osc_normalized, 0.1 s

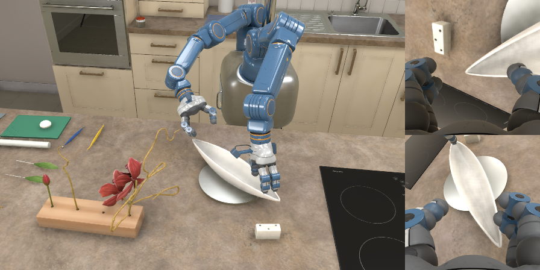R 282 519 137, -45 75 -48, 88 29 -37, 60, tips 0 -42 116, 15 41 117, -15 40 117. L 109 795 130, -9 27 -96, 21 -93 -29, 87, tips 0 56 116, 15 -54 118, -15 -54 118. Camera 312 1634 871, -2 -82 -57, -100 2 1

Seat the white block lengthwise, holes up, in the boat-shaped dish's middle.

[0.013, 0.001, 0.010, 0.001, 0.091, -0.044, -0.05, 0.000, 0.000, 0.000, 0.000, 0.000, 0.000, 0.000, 0.000, 0.000, -0.009, 0.034, -0.007, 0.013, -0.049, 0.106, -0.53, 0.000, 0.000, 0.000, 0.000, 0.000, 0.000, 0.000, 0.000, 0.000]
